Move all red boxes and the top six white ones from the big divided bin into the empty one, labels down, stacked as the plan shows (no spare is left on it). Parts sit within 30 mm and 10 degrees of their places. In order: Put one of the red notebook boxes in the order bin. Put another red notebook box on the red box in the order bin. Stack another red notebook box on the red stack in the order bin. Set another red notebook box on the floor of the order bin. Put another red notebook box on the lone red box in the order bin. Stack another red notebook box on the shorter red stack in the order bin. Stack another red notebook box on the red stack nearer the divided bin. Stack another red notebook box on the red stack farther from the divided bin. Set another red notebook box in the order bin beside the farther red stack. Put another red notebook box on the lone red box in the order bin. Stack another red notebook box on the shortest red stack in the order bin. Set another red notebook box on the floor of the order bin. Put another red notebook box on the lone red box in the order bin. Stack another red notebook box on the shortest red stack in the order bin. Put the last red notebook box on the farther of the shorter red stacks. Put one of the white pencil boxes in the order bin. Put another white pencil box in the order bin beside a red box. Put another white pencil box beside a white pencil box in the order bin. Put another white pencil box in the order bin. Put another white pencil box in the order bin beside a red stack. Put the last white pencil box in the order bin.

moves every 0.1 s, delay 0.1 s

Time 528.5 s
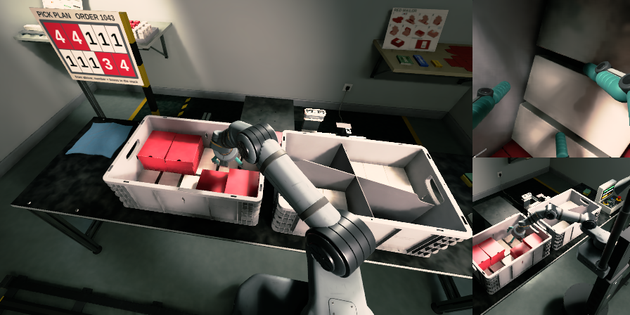C549 R493699424508586550578526443116e514600349 E510549

R499472495
R498459493
R499453491e506466487
R499451491e507468486
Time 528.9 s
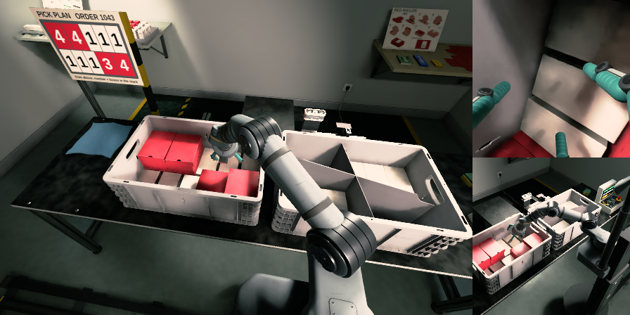C549 R493688422508586550578526443116e515591346 E510549

R500450491
R499450491
R499450491
R499451491
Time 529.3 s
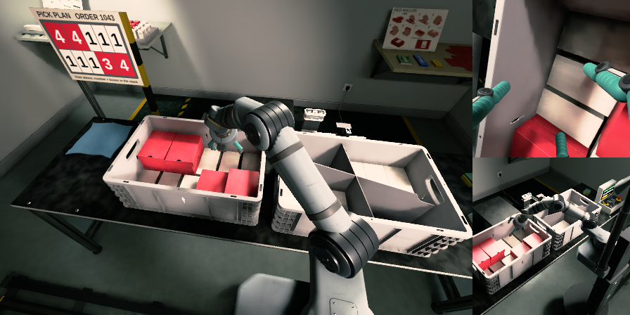C549 R492667418507586550578526443116e518576340 E510549

R500451489
R504454483
R509458477
R513464472
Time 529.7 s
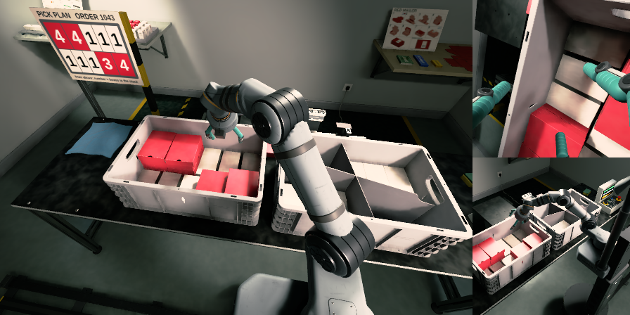C549 R493646413507586550578526443116e521564332 E510549

R515471470
R514479474
R511485481
R505493490
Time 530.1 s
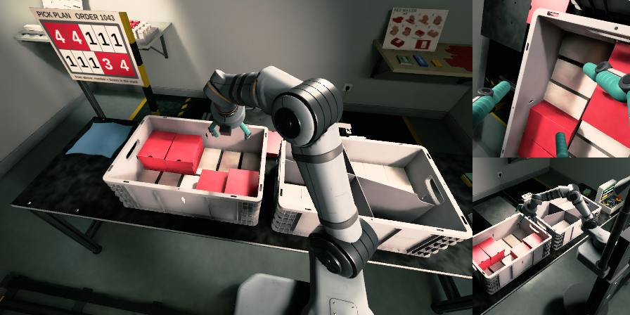C549 R498633401507586550578527443116e529554321 E510549

R502499497
hold
hold
hold
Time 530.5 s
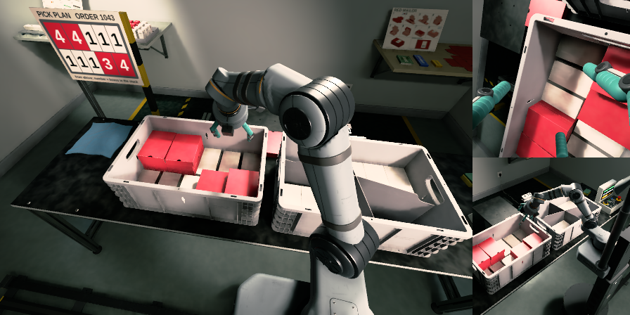C549 R500631398508586550578526443116e531553318 E510549

hold
hold
hold
hold
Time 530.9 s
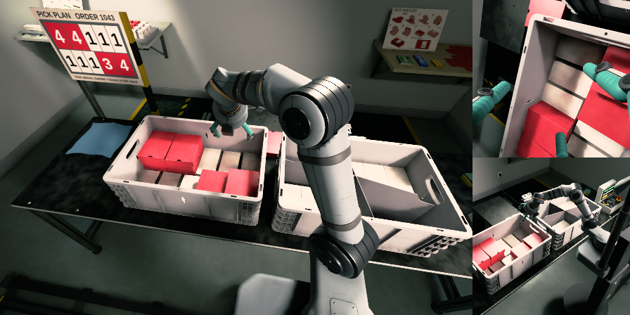C549 R500631398508587550578526443116e531553319 E510549

hold
hold
hold
hold
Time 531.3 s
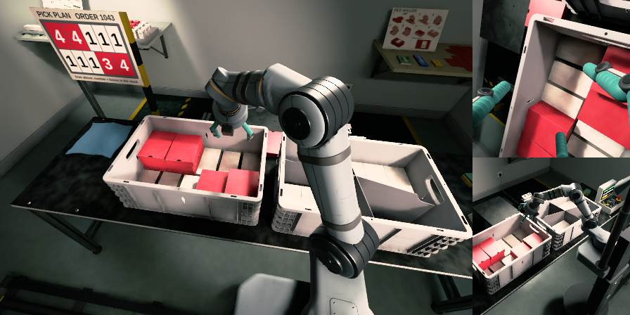C549 R500631398508587550578526443116e531553319 E510549

done
